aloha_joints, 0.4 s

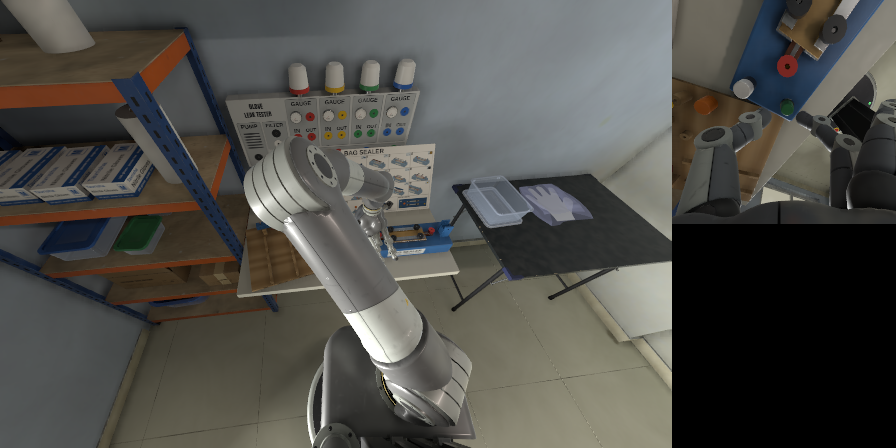R joints -57 44 -61 121 39 57 91, 510 50 952, 0 -1 -100, -81 -59 0, 33, tips 0 -30 176, 30 123 159, 0 27 178, -30 124 157. Torso joints 821. Base. Camera 15 158 1683, 61 1 -79, 2 -100 0
[-0.991, 0.773, -1.066, 2.113, 0.682, 0.988, 1.587, 0.22, 0.000, -0.030, 0.176, 0.030, 0.123, 0.159, 0.000, 0.027, 0.178, -0.030, 0.124, 0.157, 0.821, 0.000, 0.000, 0.000]

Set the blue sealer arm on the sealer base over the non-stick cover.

[-1.001, 0.707, -0.982, 2.015, 0.528, 0.995, 1.358, 0.26, 0.000, -0.033, 0.176, 0.030, 0.125, 0.156, 0.000, 0.030, 0.178, -0.030, 0.124, 0.157, 0.821, 0.000, 0.000, 0.000]
